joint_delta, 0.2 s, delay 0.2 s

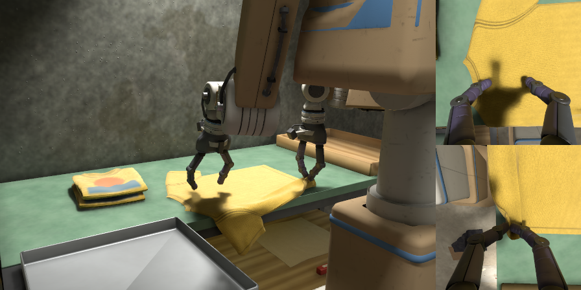R joints 16 -8 -14 79 -36 -97 50, 367 -122 842, 0 0 -100, 100 2 0, 0, tips 0 -6 146, 0 9 146. L joints 19 -5 -25 74 17 -80 99, 451 147 841, 25 0 -97, 1 -100 0, 60, tips 0 38 146, 0 -38 147. Torso joints 631. Base. Camera -389 614 1175, 84 -49 -24, -51 -86 1

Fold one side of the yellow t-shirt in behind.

R477496518520417488406500t500529481i500461473 L482508500512501527498500t500500500i500500500
